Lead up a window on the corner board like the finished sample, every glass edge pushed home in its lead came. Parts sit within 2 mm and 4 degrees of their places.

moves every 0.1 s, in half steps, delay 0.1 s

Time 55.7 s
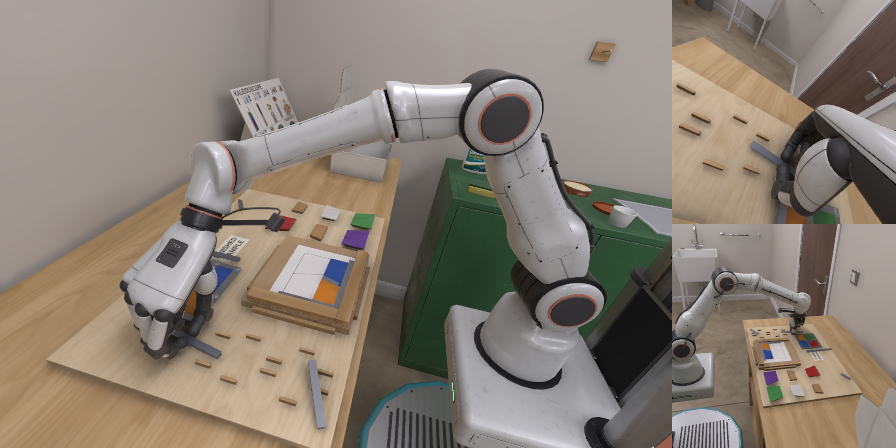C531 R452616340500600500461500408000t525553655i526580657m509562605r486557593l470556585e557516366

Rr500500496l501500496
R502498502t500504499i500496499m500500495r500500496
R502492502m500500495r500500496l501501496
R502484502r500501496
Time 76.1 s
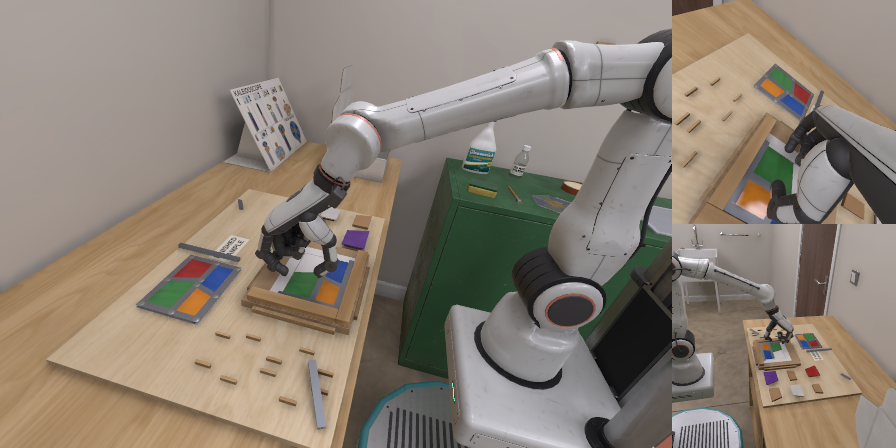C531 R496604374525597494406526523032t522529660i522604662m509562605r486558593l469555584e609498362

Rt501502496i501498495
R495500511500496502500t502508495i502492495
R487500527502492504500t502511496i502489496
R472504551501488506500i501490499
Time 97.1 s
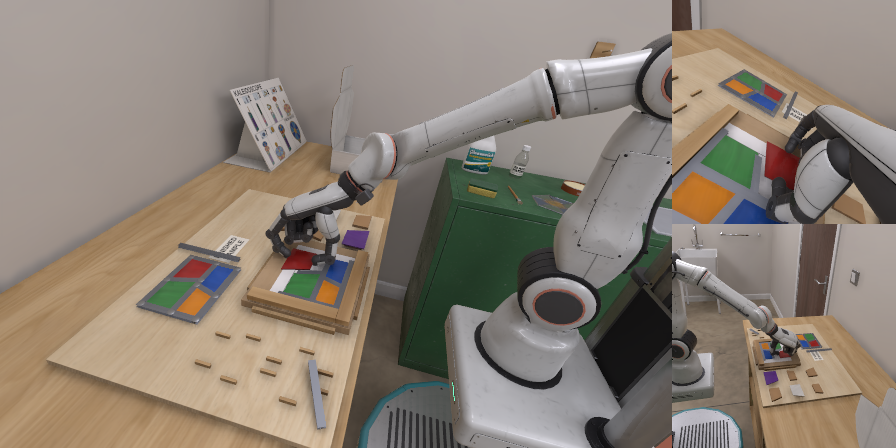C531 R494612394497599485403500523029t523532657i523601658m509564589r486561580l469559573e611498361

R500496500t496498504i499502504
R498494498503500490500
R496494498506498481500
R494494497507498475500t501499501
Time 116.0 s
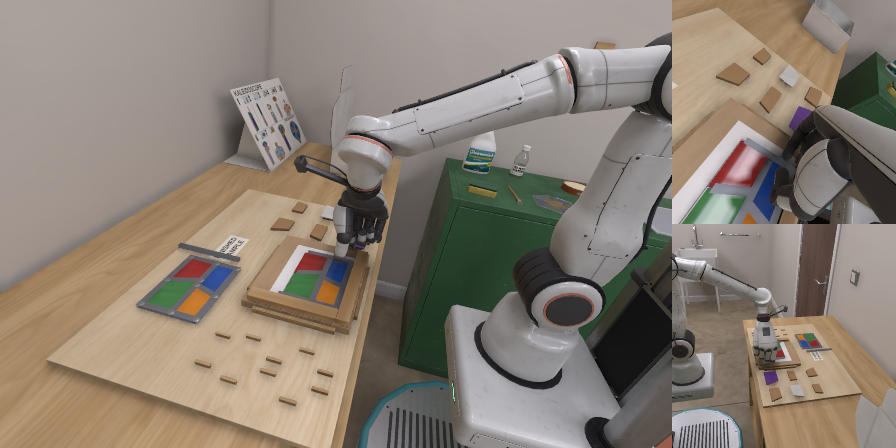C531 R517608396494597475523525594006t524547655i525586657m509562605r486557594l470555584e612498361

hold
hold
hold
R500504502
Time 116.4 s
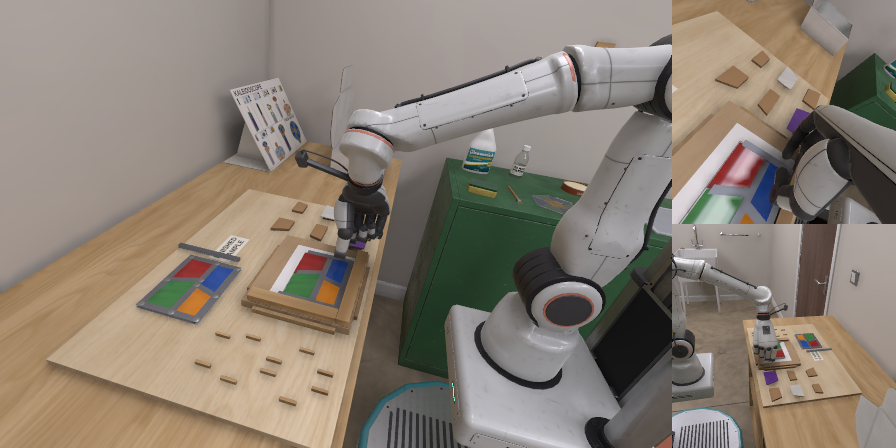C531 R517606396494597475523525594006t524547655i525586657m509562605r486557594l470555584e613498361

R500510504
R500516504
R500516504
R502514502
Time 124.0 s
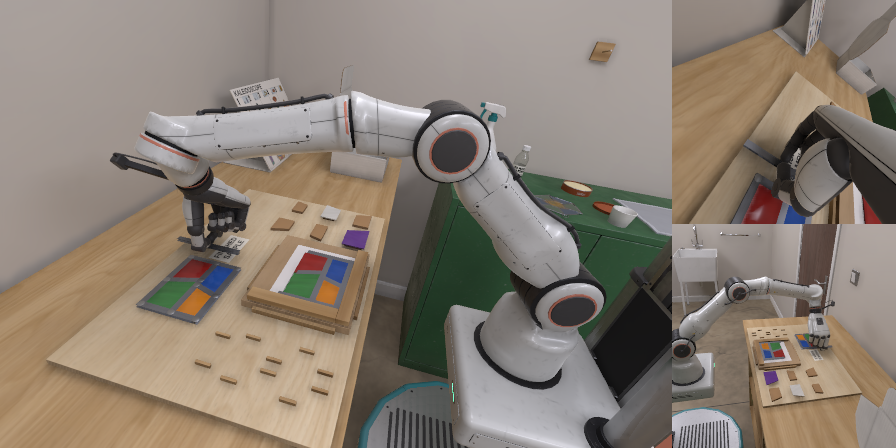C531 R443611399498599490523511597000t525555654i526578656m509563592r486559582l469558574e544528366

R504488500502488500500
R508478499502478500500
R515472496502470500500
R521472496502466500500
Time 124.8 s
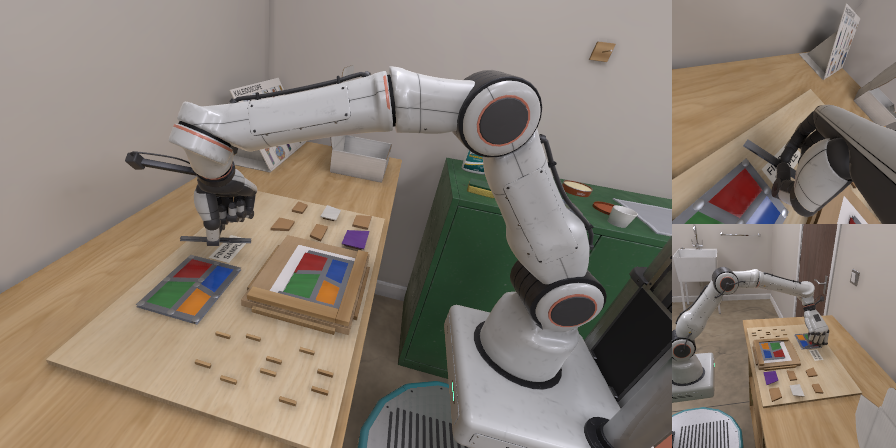C531 R449606398501600491489509599000t525555654i526578656m509563592r485560582l469558574e558515365

R552498488502464500500
R554498488502466500500
R554498486500466500500
R552496486500464502500
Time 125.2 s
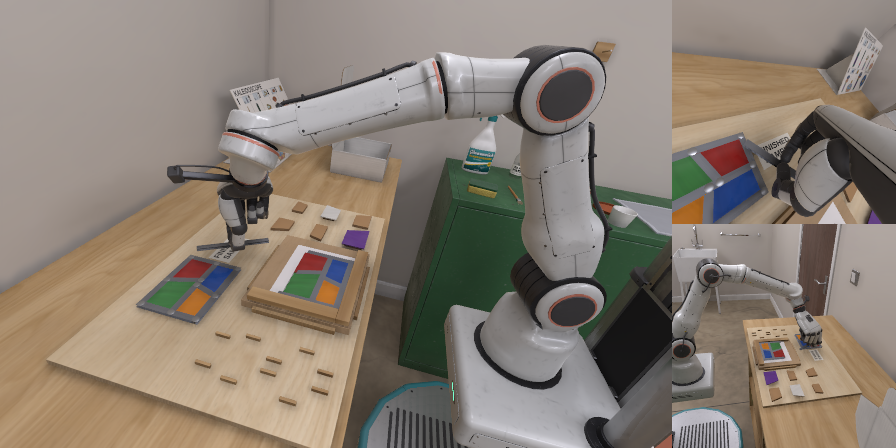C531 R460606395503600493462508592000t525555654i526578656m509563592r485560582l469558574e574506364

R554496488500464502500
R554496488502466500500
R552498488502464500500
R550498487500464500500
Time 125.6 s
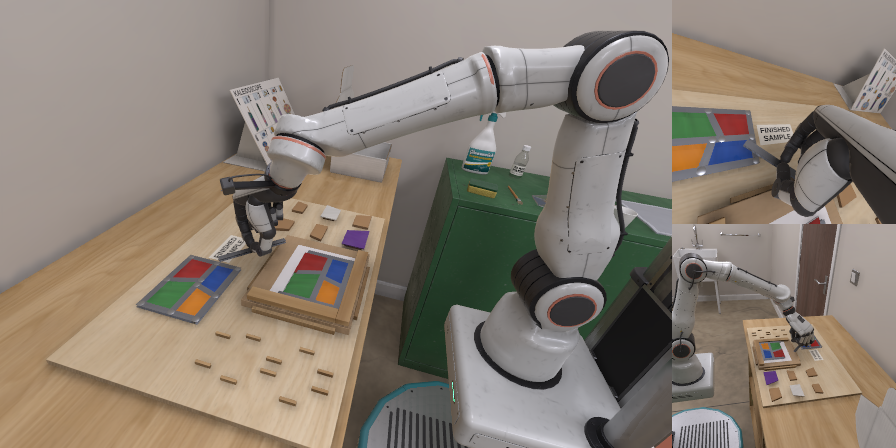C531 R471605392504600495439507579000t525555654i526578656m509563592r485560582l469558574e589501364

R545496491500466500500
R541496493500466502500
R535500492500464500500
R531504493500464500500
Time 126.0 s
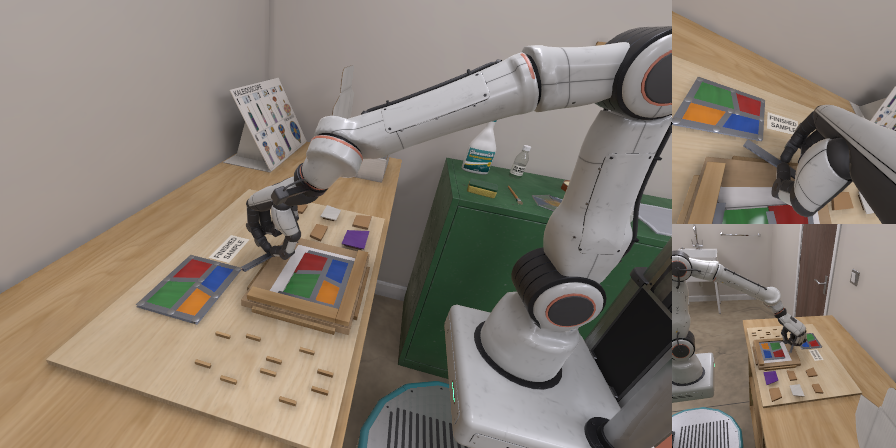C531 R481605390504600497420506560000t525555654i526578656m509563592r485560582l469558574e602498363

R523510497498464500500
R518518498498466502500
R512520499500470502500
R508520499500474500500
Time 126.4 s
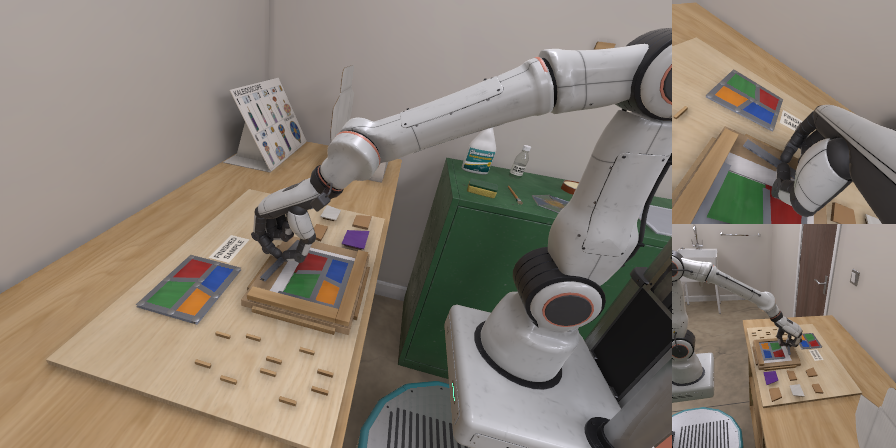C531 R486608388505600498407506536000t525555654i526578656m509563592r485560582l469558574e607498362

R504516500500486500500
R502512502
R502506500
hold
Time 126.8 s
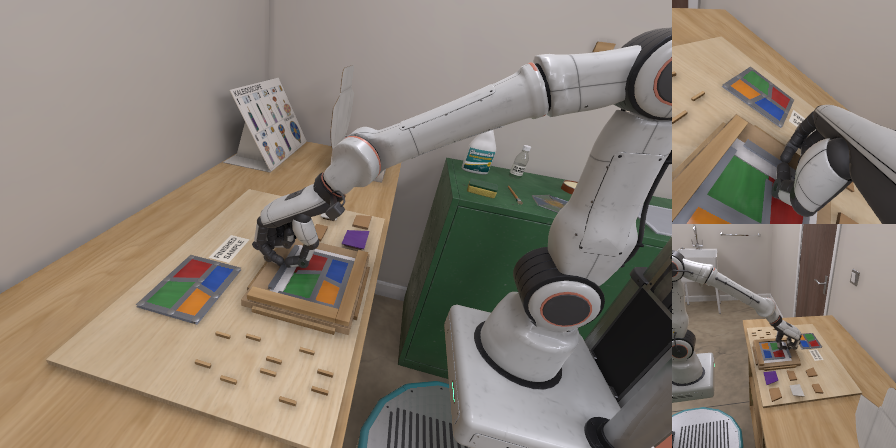C531 R487611388505600499403505524000t525555654i526578656m509563592r485560582l469558574e606498363

hold
hold
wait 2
R500502498
hold
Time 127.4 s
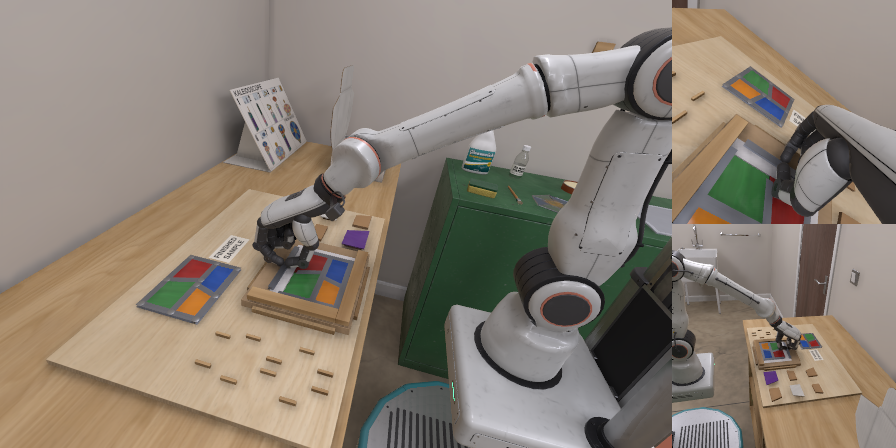C531 R487612388505600498403505525000t525555654i526578656m509563592r485560582l469558574e606498363

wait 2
Ri500498499m500500501r500500501l500500501
Rt500498500i500502500m500498505r500499503l500500504
R502500500t500494500i499507500m499499505r500497510l501499504
R502500500t500492501i499508501m499499510r500499507l501497508
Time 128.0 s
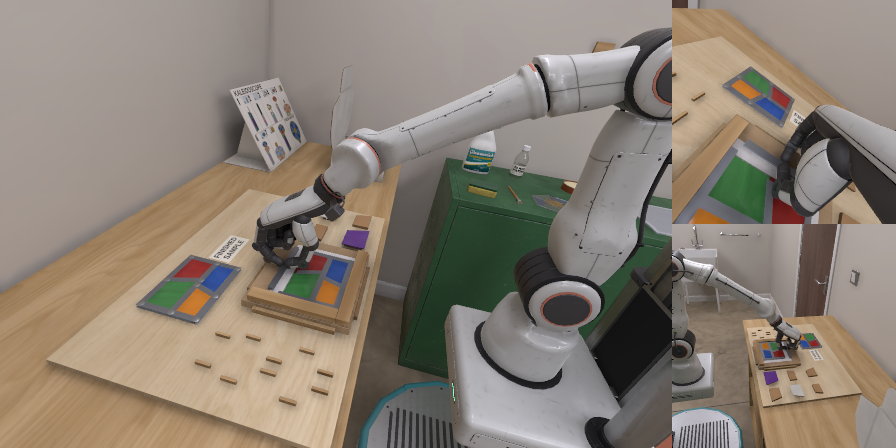C531 R486612388505600498403505525000t524555654i526578656m510563593r485560583l469558575e605498363

Rr500500505l501498506
Rm500500507r500500503l501498504
Rt500499500l501500502
Rr500499502
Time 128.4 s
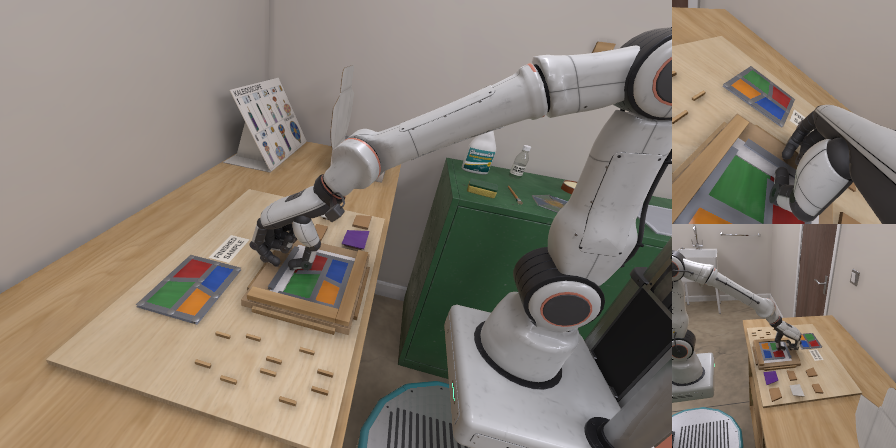C531 R487612388505600498403505525005t524547655i525586657m509561603r486558592l469555583e605498363

R502498500499500494500
R500498500496500483500
R500498500493498475500
R500500500493498473500
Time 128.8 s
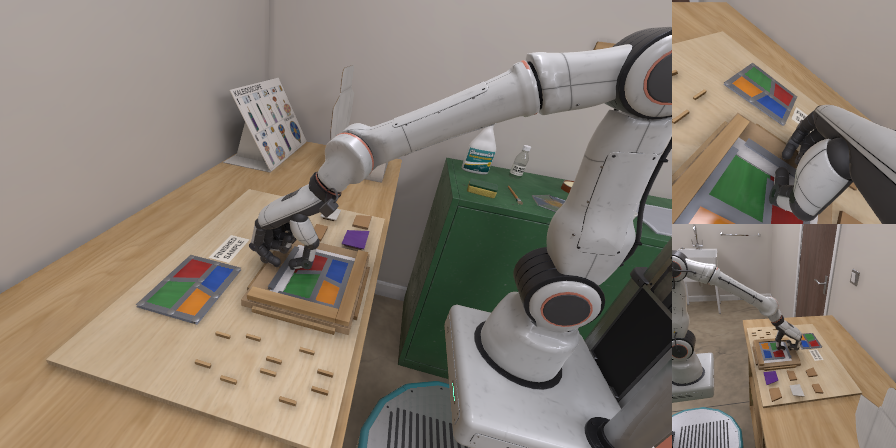C531 R487612388510599497404511525006t524547655i525586657m509562605r486557594l470555584e603498363

R506500499496500479500
R514502498497500488500
R523502497
R525504495
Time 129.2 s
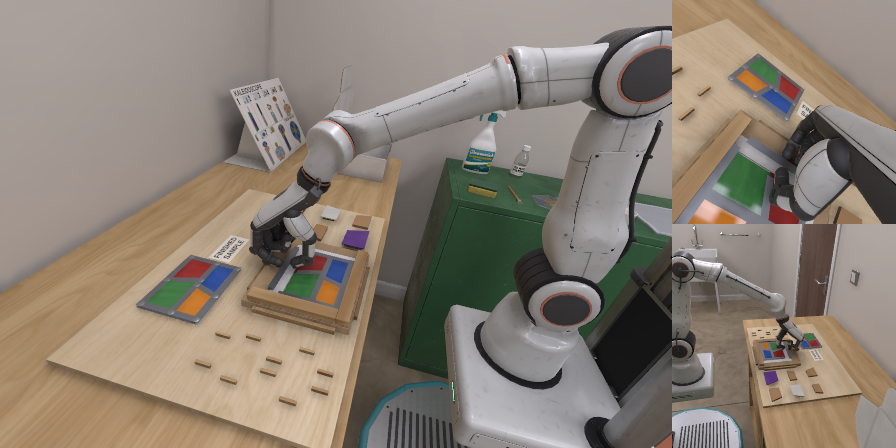C531 R488611387525597494406525523006t524547655i525586656m509562605r486557594l470555584e597499365

R523504493
R519504490
R515504490
R511504493
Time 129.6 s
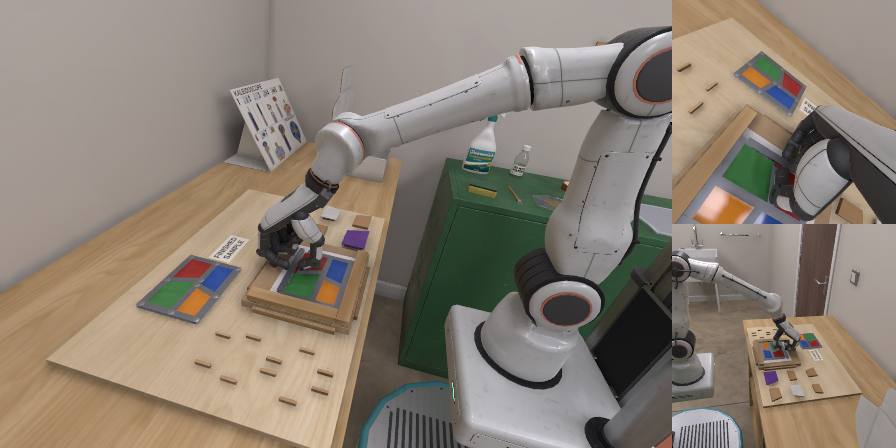C531 R492611386525597493406525523006t524547655i525586656m509562605r486557594l470555584e601499364

R510504497
R510504499
R510504499
Ri499500501
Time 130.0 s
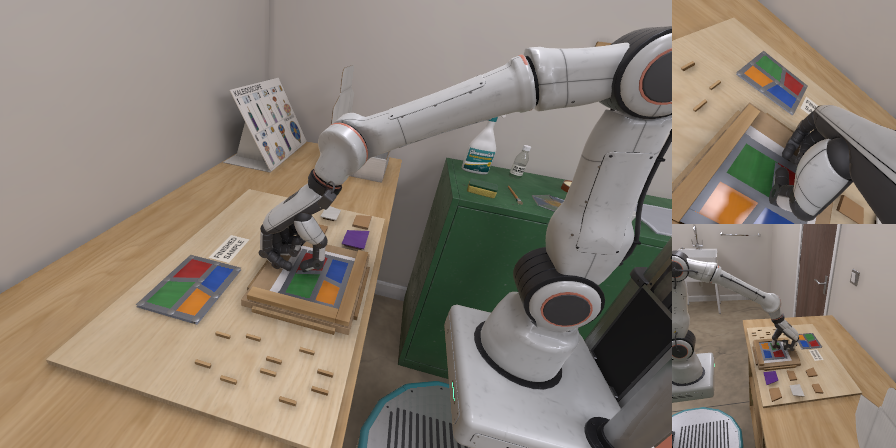C531 R494611385525597493406526523006t524547655i525586656m509562605r486557594l470555584e602498364

R504500500
R498494500
R496486502
R494476501
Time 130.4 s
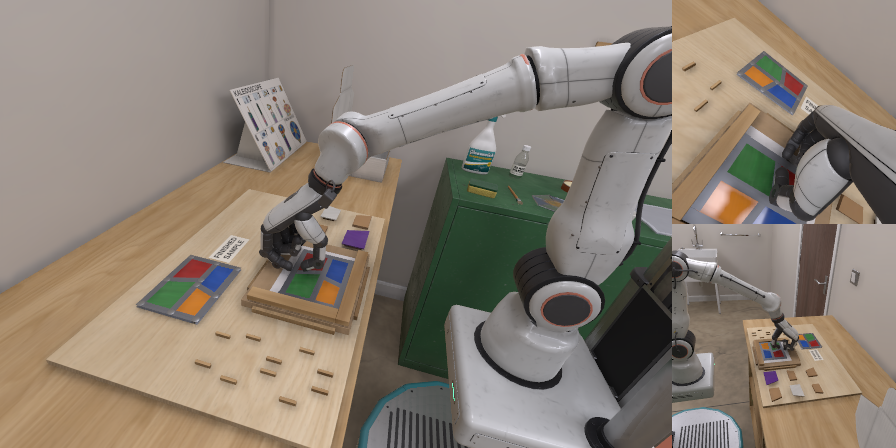C531 R494610385525597493406526523006t524547655i525587657m509562605r486557594l470555584e602498363

R496476502i500499499
R500486502
hold
hold
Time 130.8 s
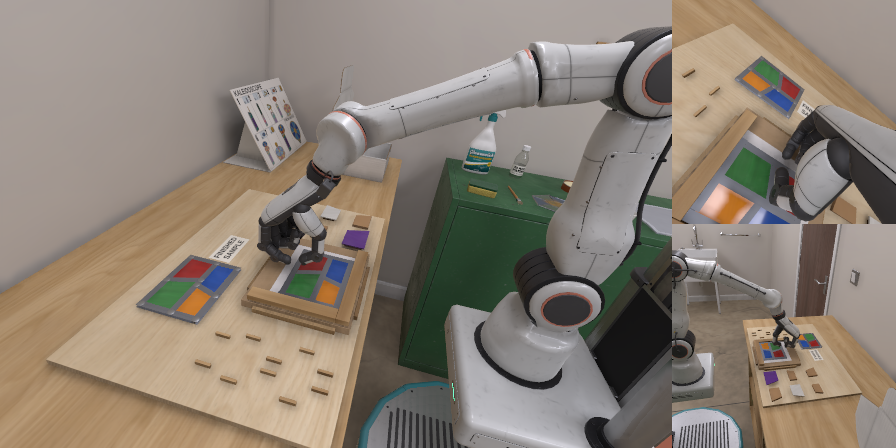C531 R493607385525597493406526523006t524547655i525586657m509562605r486557594l470555584e603498363

hold
R500486500t500495500i499505500
R500472502500500502500t500489501i499511500
R497460506499502508500t498485502i498515502
R497454512496502516500t496484511i497516512
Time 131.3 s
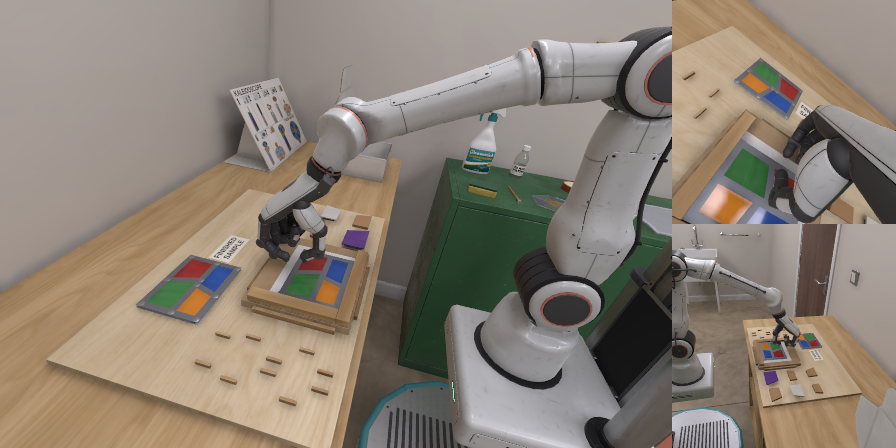C531 R493604385525597493406526523014t524542655i524592657m509562605r486557594l470555584e604498363

R500442516491502523500t497486517i498512519
R508436517485502528500t502486516i499511514
R517444510479500530500t502483509i500514507
R522460500475500525500t501483504i500518503
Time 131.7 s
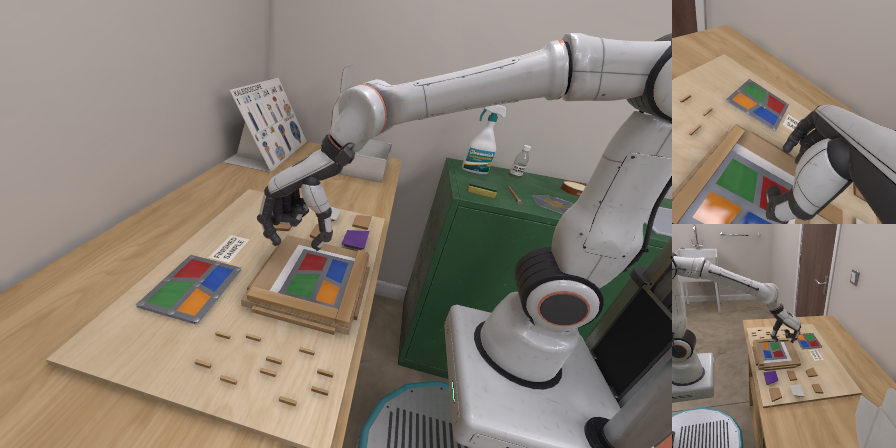C531 R492593388509599487403512523044t522521673i521611675m509562605r486557594l470555584e613498360

R521474494473498523500t502482501i500520501
R517480490471498523500t500483500i500518500
R513478489473498525500t498486500i500513500
R509478491475498527500t497487499i500509499
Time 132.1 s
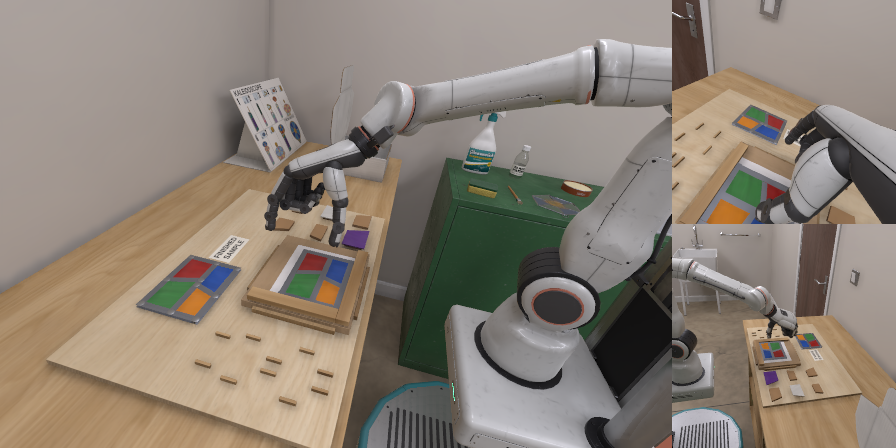C531 R495585385490594468402497521080t524498677i521637678m509562605r486557594l470555584e621499355

R504474496477500530500i500507498
R500472502479502530500
R497470510482504532500t500498499
R496468516486506533500t500499500
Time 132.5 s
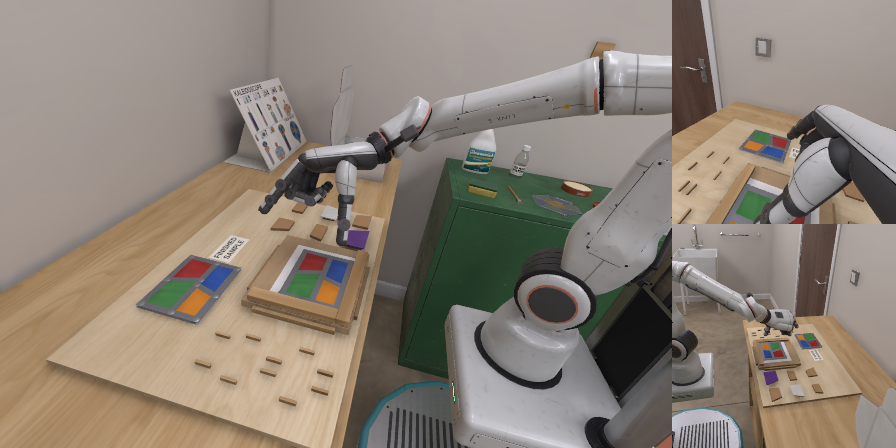C531 R494579384470583453405479523098t521485675i521648676m509562605r486557594l470555584e623499352

R495466526488508533500
R496464532490512533500
R499466540492514533500
R501468540497516530500
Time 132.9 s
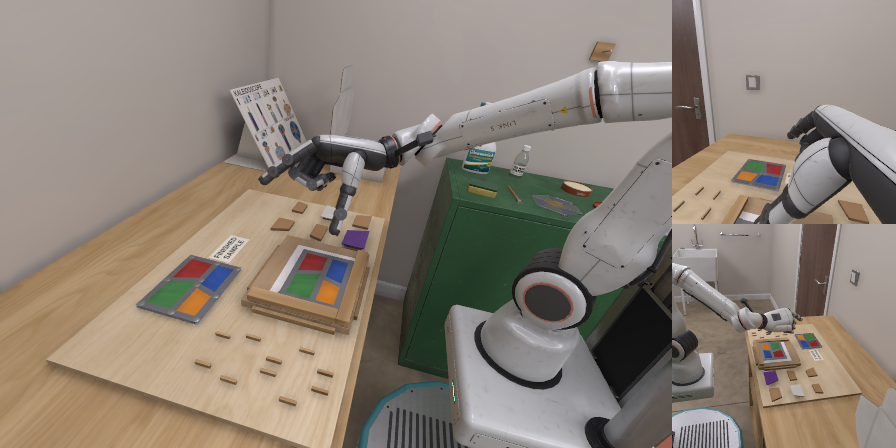C531 R492571388450571450413461530100t521484675i521649676m509562605r486557594l470555584e622499351

R502478532498512522500
R502488518499508512500
R501496508
R500498502
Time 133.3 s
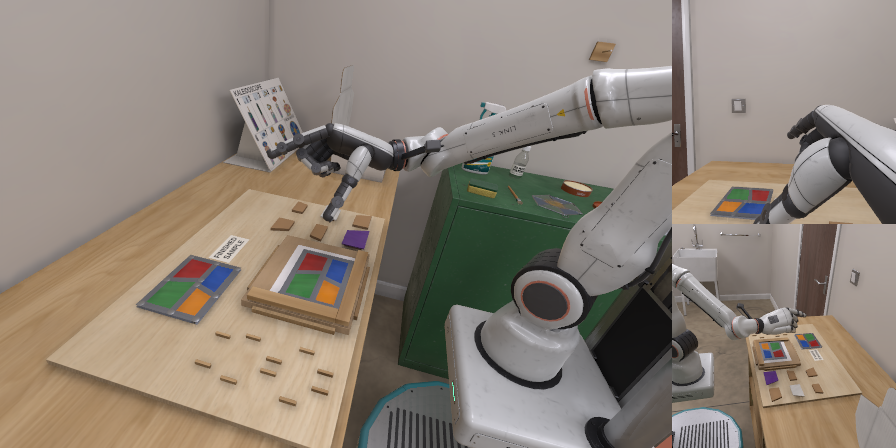C531 R492565396433558454426446539099t521484675i521649676m509562605r486557594l470555584e621499350

hold
hold
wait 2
R500500498500500502500
hold
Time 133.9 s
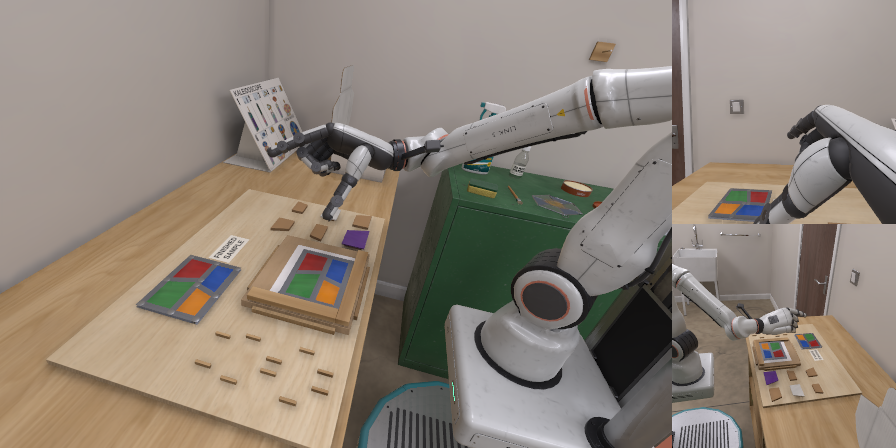C531 R491564396432558455427445540099t521484675i521649676m509562605r486557594l470555584e621499350

hold
hold
hold
hold
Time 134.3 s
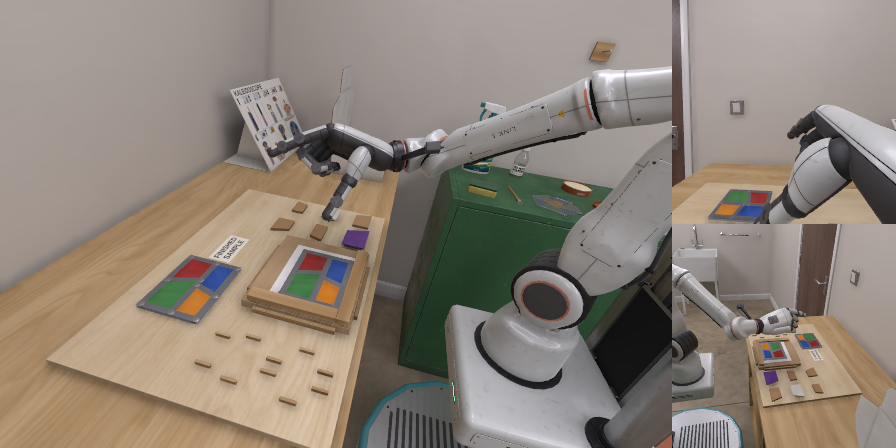C531 R491564396431557455427444540099t521484675i521649676m509562605r486557594l470555584e621499350

hold
hold
hold
hold
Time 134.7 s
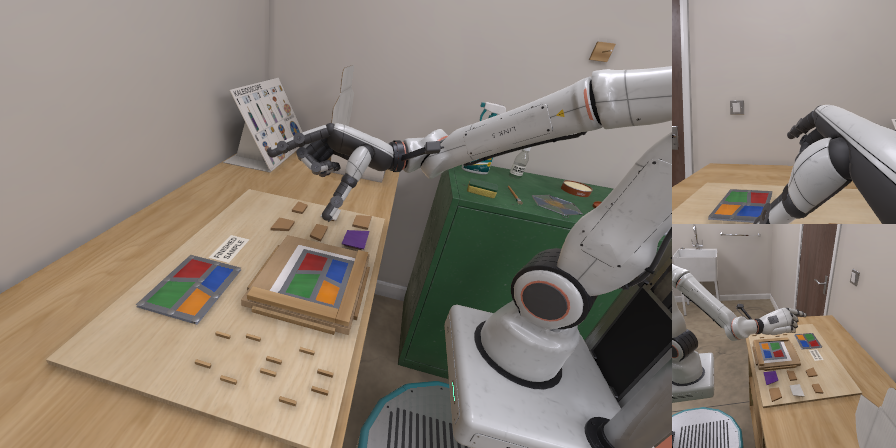C531 R491564396431557455427444540099t521484675i521649676m509562605r486557594l470555584e621499350

done
